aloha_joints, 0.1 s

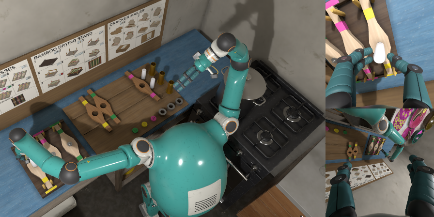R joints 169 53 -50 79 -37 93 154, 181 37 636, 0 67 -75, -64 58 51, 126, tips 0 -75 146, 12 74 147, -12 74 147. L joints 119 124 -108 74 -73 86 56, 300 708 123, -2 -2 -100, 9 100 -3, 32, tips 0 25 146, 12 -24 147, -12 -24 146. Torso joints 397. Base. Camera -447 534 1600, 46 -32 -83, -39 -91 13
[2.083, 2.168, -1.879, 1.288, -1.280, 1.510, 0.984, 0.26, 0.000, 0.025, 0.146, 0.012, -0.024, 0.147, -0.012, -0.024, 0.146, 2.956, 0.918, -0.881, 1.376, -0.639, 1.623, 2.689, 1.00, 0.000, -0.075, 0.146, 0.012, 0.074, 0.147, -0.012, 0.074, 0.147, 0.397, 0.000, 0.000, 0.000]

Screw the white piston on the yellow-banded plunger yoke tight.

[2.078, 2.174, -1.889, 1.291, -1.264, 1.491, 1.491, 0.26, 0.000, 0.026, 0.146, 0.012, -0.024, 0.147, -0.012, -0.024, 0.146, 2.947, 0.922, -0.881, 1.386, -0.638, 1.617, 2.690, 1.00, 0.000, -0.075, 0.146, 0.012, 0.074, 0.147, -0.012, 0.074, 0.147, 0.399, 0.000, 0.000, 0.000]
